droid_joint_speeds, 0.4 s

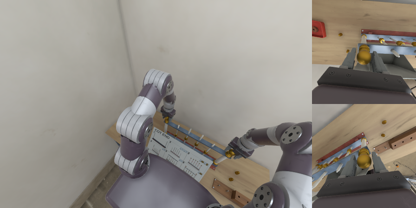R joints 6 24 32 96 -1 28 -167, 431 -229 277, 0 -1 -100, -32 -95 1, 47. L joints 5 22 36 94 1 28 167, 434 220 277, 1 0 -100, -13 -99 0, 47. Torso joints 856. Base. Camera 8 43 969, 55 36 -76, 55 -84 0

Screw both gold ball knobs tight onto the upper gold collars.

[0.00, 0.00, 0.00, 0.00, 0.00, 0.01, -0.01, 0.88, 0.00, 0.00, 0.00, 0.00, 0.00, 0.01, 0.02, 0.87, 0.000, 0.000, 0.000, 0.000]
